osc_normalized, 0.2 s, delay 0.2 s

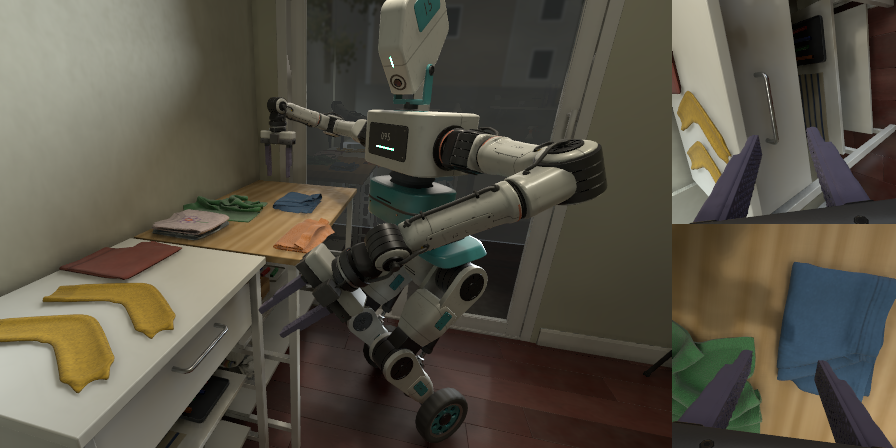R 349 -458 891, 1 0 -100, -80 61 -1, 68. L 565 325 779, 59 -45 -66, -52 41 -75, 50. Base. Camera 691 848 1163, -39 -85 -34, -91 41 3

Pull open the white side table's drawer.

[-0.032, -0.022, 0.000, 0.001, -0.002, -0.024, -0.06, 0.020, -0.039, -0.002, 0.001, -0.001, -0.021, 0.22, 0.000, 0.000, 0.010]
